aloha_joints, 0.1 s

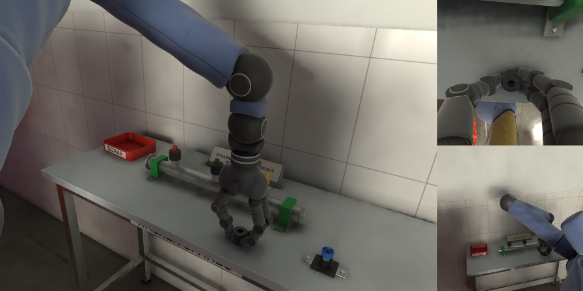R joints 115 5 106 130 60 8 -85, 380 -645 825, -1 0 -100, -76 -65 0, 26, tips 0 -25 177, 15 23 178, -15 23 178. Torso joints 561. Base. Camera -159 -408 1293, 87 -29 -40, -30 -95 4
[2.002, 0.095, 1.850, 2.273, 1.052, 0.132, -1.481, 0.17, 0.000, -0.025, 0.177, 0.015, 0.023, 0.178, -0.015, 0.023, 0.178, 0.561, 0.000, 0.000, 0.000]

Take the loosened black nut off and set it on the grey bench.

[2.000, 0.094, 1.850, 2.272, 1.054, 0.133, -1.498, 0.08, 0.000, -0.025, 0.176, 0.015, 0.022, 0.178, -0.015, 0.022, 0.178, 0.561, 0.000, 0.000, 0.000]
